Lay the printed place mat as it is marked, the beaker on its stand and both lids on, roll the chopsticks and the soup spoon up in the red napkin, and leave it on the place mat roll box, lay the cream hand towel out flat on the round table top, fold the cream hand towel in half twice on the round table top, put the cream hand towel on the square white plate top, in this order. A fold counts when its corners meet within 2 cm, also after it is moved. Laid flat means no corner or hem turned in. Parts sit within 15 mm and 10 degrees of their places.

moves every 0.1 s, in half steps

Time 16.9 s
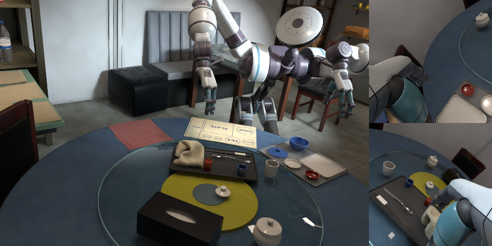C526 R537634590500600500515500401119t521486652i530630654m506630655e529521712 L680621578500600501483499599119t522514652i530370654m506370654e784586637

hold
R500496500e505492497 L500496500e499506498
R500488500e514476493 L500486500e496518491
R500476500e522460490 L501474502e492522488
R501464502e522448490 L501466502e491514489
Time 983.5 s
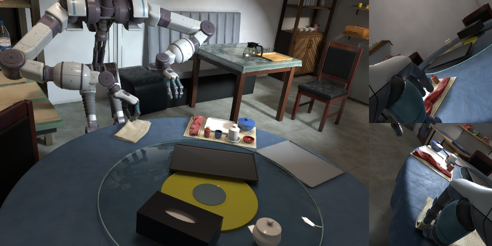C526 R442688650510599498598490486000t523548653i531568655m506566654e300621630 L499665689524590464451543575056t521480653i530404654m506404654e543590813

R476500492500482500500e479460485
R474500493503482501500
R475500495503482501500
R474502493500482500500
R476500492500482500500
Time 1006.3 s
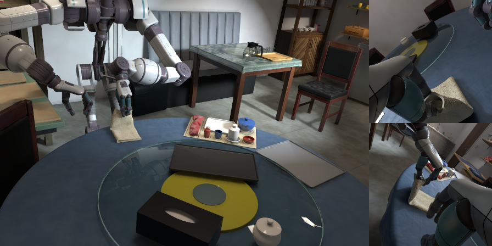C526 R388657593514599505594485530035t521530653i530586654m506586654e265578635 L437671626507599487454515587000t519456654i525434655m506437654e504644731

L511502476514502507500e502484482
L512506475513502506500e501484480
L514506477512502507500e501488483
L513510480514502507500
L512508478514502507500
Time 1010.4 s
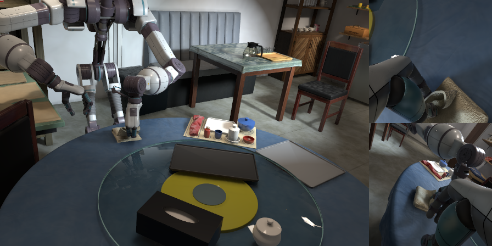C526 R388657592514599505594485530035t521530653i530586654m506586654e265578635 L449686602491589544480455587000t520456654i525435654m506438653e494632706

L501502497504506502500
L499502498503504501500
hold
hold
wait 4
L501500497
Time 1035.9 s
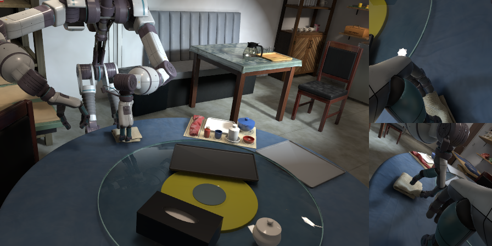C526 R393660562514599505594485530035t521530653i530586654m506586654e284584623 L439682594480590539459456580052t521478653i530406655m505405654e481635700

L507504486
L509504485e501488490
L509502485
L510500486
L507498488
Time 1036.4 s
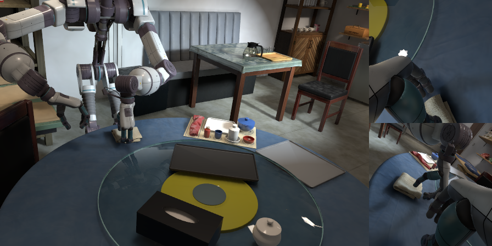C526 R393660562514599505594485530035t521530653i530586654m506586654e284584623 L441682590480590539459456580052t521478653i530406655m505405654e481633698

L504488495
L500480500
L501476504
L499474506t500498500i500503500m501501500
L498476508499500498500i500502500m501500500
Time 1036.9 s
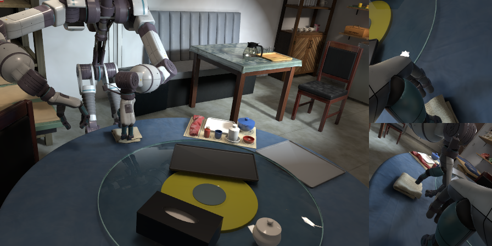C526 R393660562514599505594485530035t521530653i530586654m506586654e284584623 L442677590480590539459457580051t521478653i530407655m506406654e482632697

L496482512496500498500t501492499i500505499m500502500
L493490522492500495500t500498500i500501500m500503500
L490498528487498494500t500497500i500503500m500502500
L487502532485498491500t500502500i500499500m500501500
L487504535485500491500t500501500
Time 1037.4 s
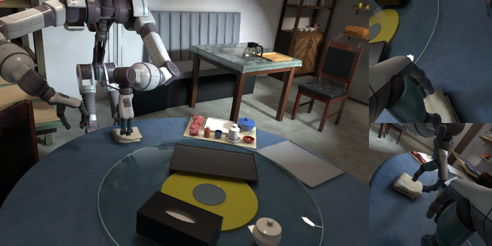C526 R393660562514599505594485530035t521530653i530586654m506586654e284584623 L440676595484594530456466583044t522474653i530410655m506408654e486636703

L487502535485500491500
L487504535484500494500e524520537
L487504535484500494500
L489502534485498491500
L487504535485498491500
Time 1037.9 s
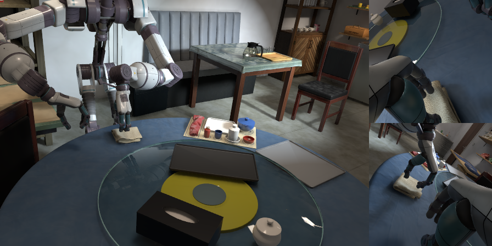C526 R393660562514599505594485530035t521530653i530586654m506586654e284584623 L437677604493599515453483587046t522475653i530409654m506408654e491641712

L487504535485500491500
L487506535485500491500
L487506535485500491500
L487504535486500493500
L489504534486498493500
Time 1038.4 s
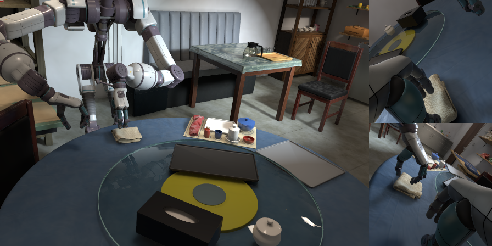C526 R393660562514599505594485530035t521530653i530586654m506586654e284584623 L434678612499600502453498588046t522475653i530409654m506408654e494646721

L490504525488498493500
L492504517492500495500e507504514
hold
L501500502
L500500500500500500500
hold
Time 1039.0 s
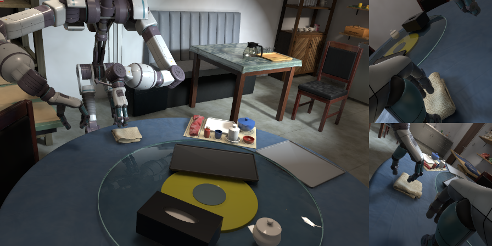C526 R393660562514599505594485530035t521530653i530586654m506586654e284584623 L433678615503600496452505588046t522475653i530409654m506408654e495648725

hold
L498504504
L497506507
L495510510
L496510512
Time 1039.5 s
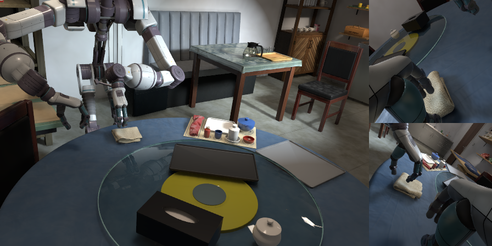C526 R393660562514599505594485530035t521530653i530586654m506586654e284584623 L432679617503600496452505588046t522475653i530409654m506408654e495648726

L494514513
L494512513
L495514510
L495514508
L498514504
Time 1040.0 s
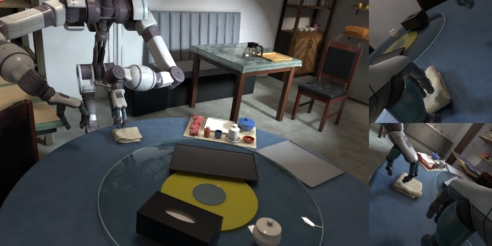C526 R393660562514599505594485530035t521530653i530586654m506586654e284584623 L431683620503600496452505588046t522475653i530409654m506408654e494650728

L498514501
L500514500
L498514501
L501512502
L499512503e504498502
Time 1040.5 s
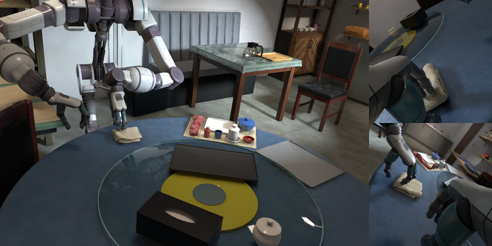C526 R393660562514599505594485530035t521530653i530586654m506586654e284584623 L430686620503600496452505588046t522475653i530409654m506408654e493652730

hold
L498502504
L497502507
L495502508
L497500507
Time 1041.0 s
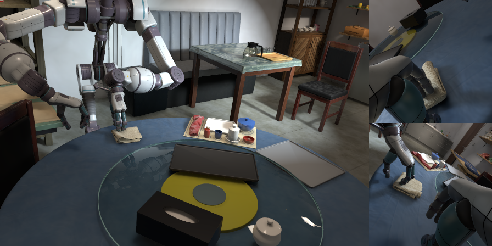C526 R393660562514599505594485530035t521530653i530586654m506586654e284584623 L430687621503600496452505588046t522475653i530409654m506408654e494651730

L497500507m500501500
L497500509
L497500509
L495500508
L497500507
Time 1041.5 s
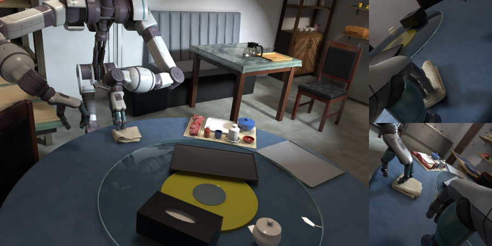C526 R393660562514599505594485530035t521530653i530586654m506586654e284584623 L429687623503600496452505588046t522475653i530409654m506409654e494652731

L495500508
L497500507
L497500507
L499500506
hold
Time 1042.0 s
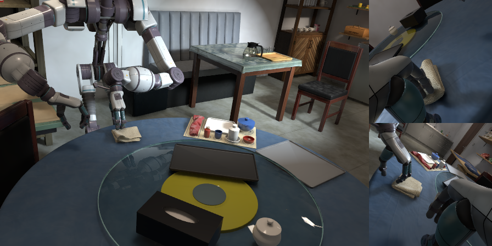C526 R393660562514599505594485530035t521530653i530586654m506586654e284584623 L428687625503600496452505588046t522475653i530409654m506409654e494653732

hold
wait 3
L500498500
L501496497
L501492497
L502490496
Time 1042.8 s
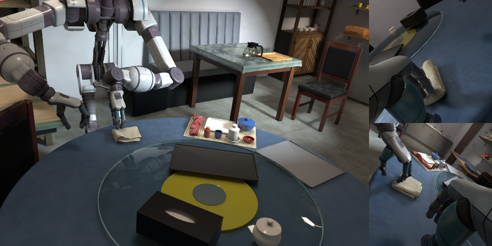C526 R393660562514599505594485530035t521530653i530586654m506586654e284584623 L428686624503600496452505588046t522475653i530409654m506409654e494652732

L502488496
L502488496
L502486496
L503486493
L503484491
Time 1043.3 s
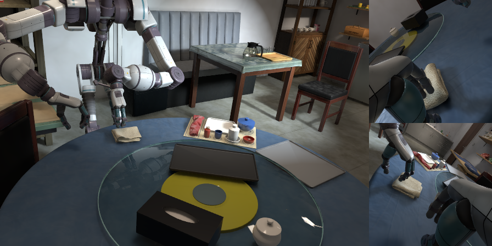C526 R393660562514599505594485530035t521530653i530586654m506586654e284584623 L429683623503600496452505588046t522475653i530409654m506409654e494651730

L505484490501500502500e506490487
L506484487504500502500e503486483
L510488482507500503500e501486480
L511492476510500505500
L512498475514500507500
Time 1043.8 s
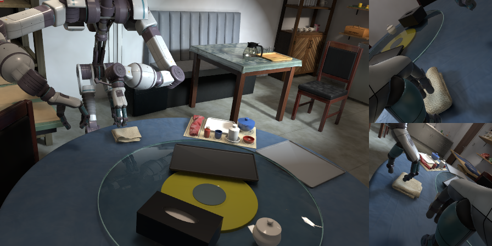C526 R393660563514599505594485530035t521530653i530586654m506586654e284584623 L431680620501600500452500588045t522475653i530409654m506409654e494649726

L513494472514502507500
L515494471514502507500
L514496474514502507500
L514496474514500507500
L514496474514500507500
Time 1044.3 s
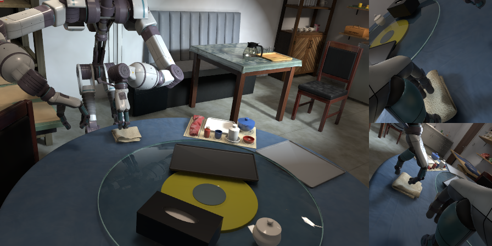C526 R393660562514599505594485530035t521530653i530586654m506586654e284584623 L434679613494599513454485587045t522475653i530409654m506409654e493645719

L513494472514500507500
L511496473513502508500e496480472
L512496475513502508500
L511498481510500505500
L507498488508500505500
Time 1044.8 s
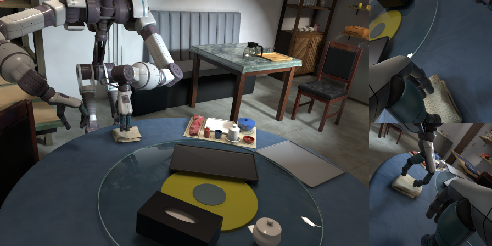C526 R393660562514599505594485530035t521530653i530586654m506586654e284584623 L437678607487596526456471585045t522475653i530409654m506409654e491641713

hold
L501498497
hold
L500500500
hold
L500502500
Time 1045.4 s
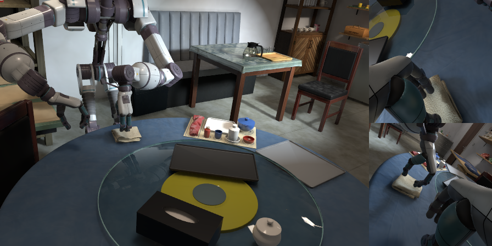C526 R393660562514599505594485530035t521530653i530586654m506586654e284584623 L437677607487595526456470585045t522475653i530409654m506409654e491641712

L500504500499500498500
L498508501
L499512503496500498500
L499514503
L499514503496500498500
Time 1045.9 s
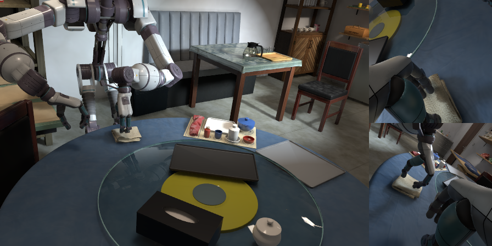C526 R393660562514599505594485530035t521530653i530586654m506586654e284584623 L437680607488596525456473585045t522475653i530409654m506409654e491642713

L499514503
L499514503497500499500
L499514503497500499500
L499512503496500498500
L500510500
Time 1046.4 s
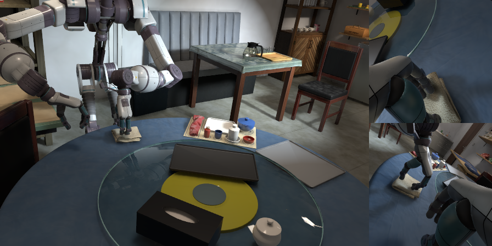C526 R393660562514599505594485530035t521530653i530586654m506586654e284584623 L437683608489597522456476586045t522475653i530409654m506409654e491644715

L501506497497500499500
L499502496
L497502495
L496500493
L497500492
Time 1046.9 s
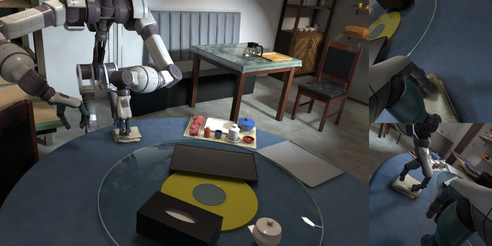C526 R393660562514599505594485530035t521530653i530586654m506586654e284584623 L436684607489597521455476586045t522475653i530409654m506409654e490644715

L497498492
L496498493
L496500493
L497500492
L497500492
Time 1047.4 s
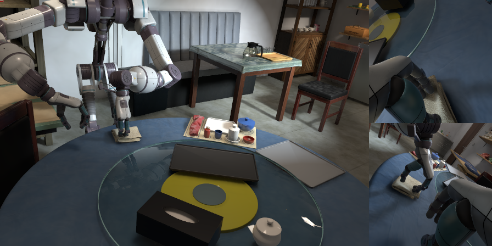C526 R393660562514599505594485530035t521530653i530586654m506586654e284584623 L436684605489597521456476586045t522475653i530409654m506409654e489643713

L497500492
L496502493
L497500495
L498500497
hold
hold
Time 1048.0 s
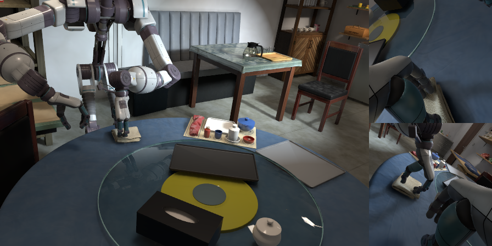C526 R393660562514599505594485530035t521530653i530586654m506586654e284584623 L435684603489597521455476586045t522475653i530409654m506409654e488643712

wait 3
L500502500
L500504500
L500506500
L499504498
L498504497
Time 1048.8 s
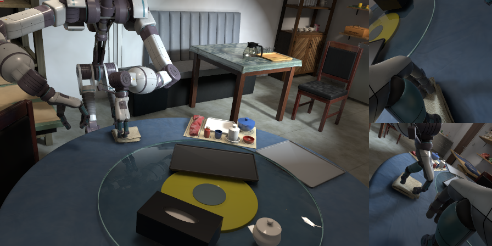C526 R393660562514599505594485530035t521530653i530586654m506586654e284584623 L435685603489597521455476586045t522475653i530409654m506409654e488643712

L497502495
L497502495
L497500495
L497500495
L494500494
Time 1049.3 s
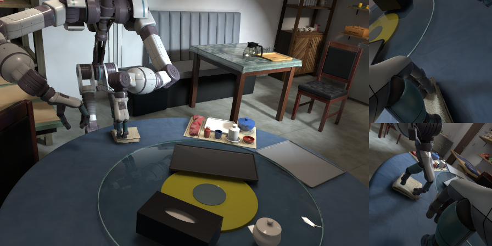C526 R393660562514599505594485530035t521530653i530586654m506586654e284584623 L434685602489597521455476586045t522475653i530409654m506409654e487643711

L494500494i500499501
L496500493
L498500494
L497502495i501500500
L498502497
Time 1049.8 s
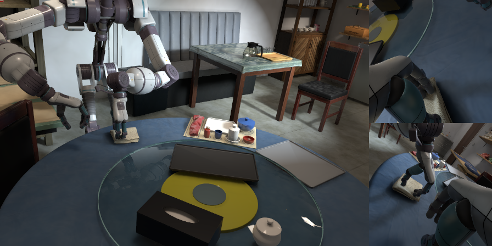C526 R393660562514599505594485530035t521530653i530586654m506586654e284584623 L433685600489597521455476586045t522475653i530409655m506409654e485643710

L498500497
hold
L499500498
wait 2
L500498500i499499499
L500494500e505492497
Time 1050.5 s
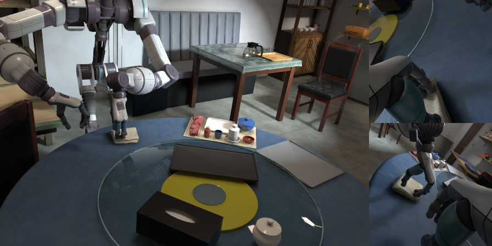C526 R393660562514599505594485530035t521530653i530586654m506586654e284584623 L433685600489597521455476586045t522475653i530409654m506409654e485643710

L500490500e506490494
L502484499
L502484499
L502480496
L503484493503504501500
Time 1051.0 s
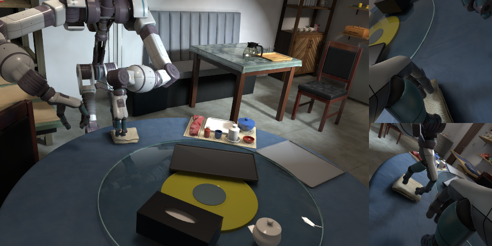C526 R393660562514599505594485530035t521530653i530586654m506586654e284584623 L433681600489597521456476586046t522475653i529408654m506409654e486641708

L505486490504508502500
L511492483507512503500
L515496479508518502500
L517496475511520502500
L516498473511522502500
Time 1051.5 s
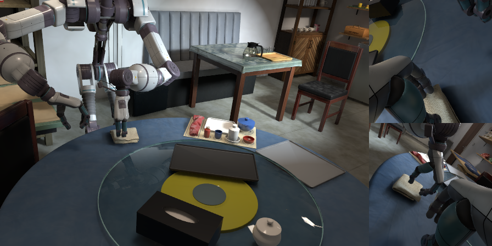C526 R393660562514599505594485530035t521530653i530586654m506586654e284584623 L436679595491595530468469590046t522475653i529408654m506409654e486636704

L516498473509522503500
L517498475509522503500
L517498475509520503500
L515500476509518503500
L511506481507514503500
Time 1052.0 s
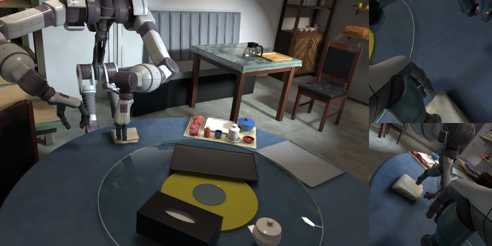C526 R393660562514599505594485530035t521530653i530586654m506586654e284583623 L441678589494592540486460591046t522475653i529408654m506409654e484630697

L508512487503508501500
L505516492500504500500
L504518495500502500500
L503520498
L502520496
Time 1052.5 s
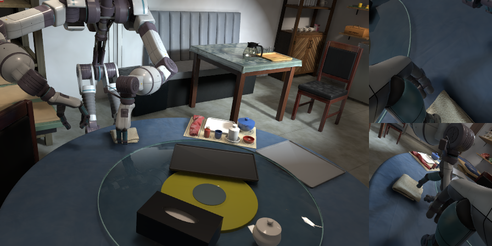C526 R393660562514599505594485530035t521530653i530586654m506586654e284584623 L442683588495591541488459590046t522475653i529408654m506409654e483629695

L501514497
L501510497
hold
hold
hold
L501500502
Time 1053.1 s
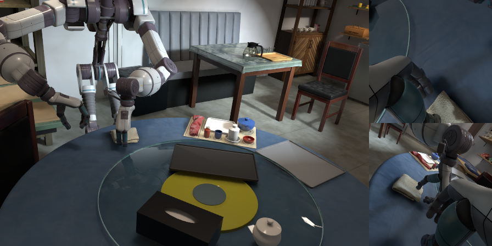C526 R393660562514599505594485530035t521530653i530586654m506586654e284584623 L442684587495591541488459591046t522475653i529408654m506409654e482630696

L499502503
L496504505
L495506508
L495506508
L495506508
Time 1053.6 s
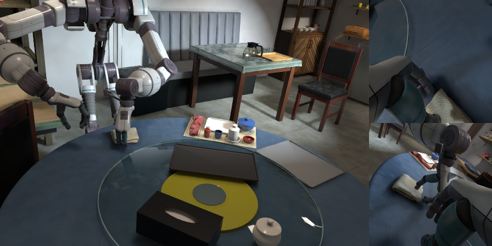C526 R393660562514599505594485530035t521530653i530586654m506586654e284584623 L441686588495591540488459591046t522475653i529408654m506409654e482631697

L494502509
L497502509
L495500508e509500503
L495500508e508498502
L495500508
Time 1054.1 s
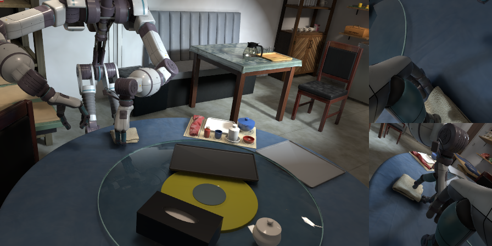C526 R393660562514599505594485530035t521530653i530586654m506586654e284584623 L440686591495591540488459591046t522475653i529408654m506409654e484632698

L498498508
L498498508
L499496506
L498494504
L498492504
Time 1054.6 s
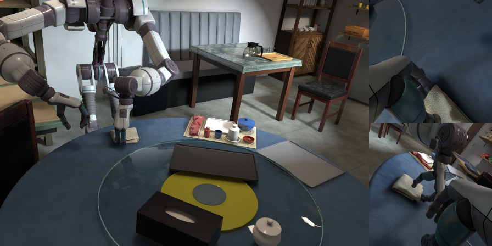C526 R393660562514599505594485530035t521530653i530586654m506586654e284584623 L439685592495591540488459591046t522475653i529408654m506409654e484632699

L498492504
L499492506
L499492506
L499492506
L499494503
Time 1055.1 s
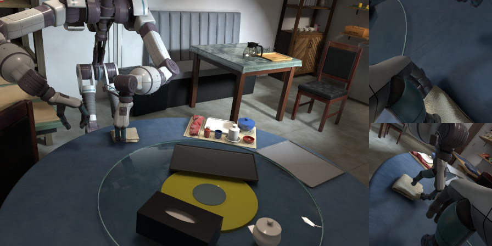C526 R393660562514599505594485530035t521530653i530586654m506586654e284584623 L439683593495591540488459591046t522475653i529408654m506409654e485632699

L498496501
hold
hold
hold
L499500503499498503500
L499500503499494506500
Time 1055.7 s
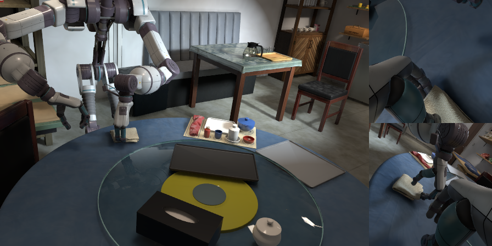C526 R393660562514599505594485530035t521530653i530586654m506586654e284584623 L439682594495591540488459591046t522475653i529408654m506409654e485632699

L501500504499490506500
L501500504498488508500
L502500506498486508500
L502500506499486510500
L500500507498486508500
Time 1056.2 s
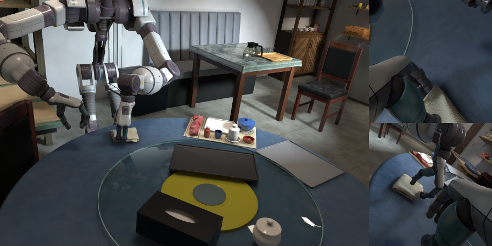C526 R393660562514599505594485530035t521530653i530586654m506586654e284584623 L438682595484591538482459590046t522475653i529408654m506409654e486635703

L499500506497486509500
L499500506497486509500
L500500507498486511500
L498500508499486510500
L500500507499486510500
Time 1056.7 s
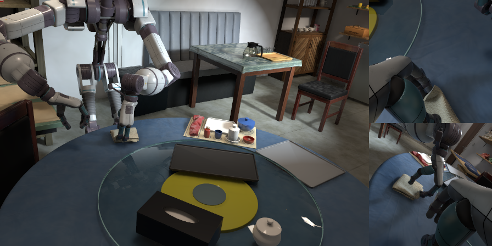C526 R393660562514599505594485530035t521530653i530586654m506586654e284584623 L438682596472590533474460588046t522475653i529408654m506409654e487639708

L502502506500490507500
L504502507499494506500
L507500507
L508502509500498500500
L508502509
